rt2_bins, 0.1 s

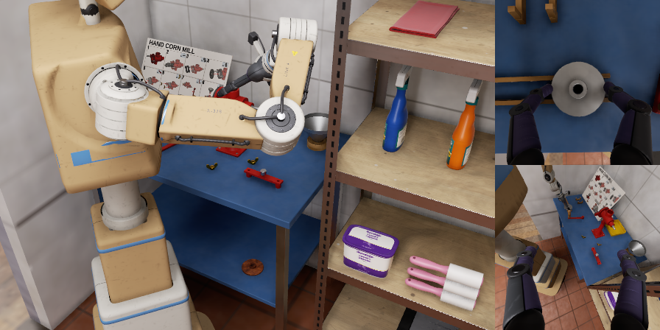R 355 -28 506, -18 76 -63, 96 28 7, 126, tips 0 -74 146, 0 74 147. L 86 631 22, 35 30 -89, 64 -77 -1, 79, tips 0 49 146, 0 -47 147. Base. Camera -43 -1180 1104, 27 78 -57, 94 -34 -2

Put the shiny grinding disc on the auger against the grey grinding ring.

0 128 128 128 128 128 128 0 128 128 128 128 128 128 128 128 139 128 128 128 126 128 128 128 128 128 128 128 128 128
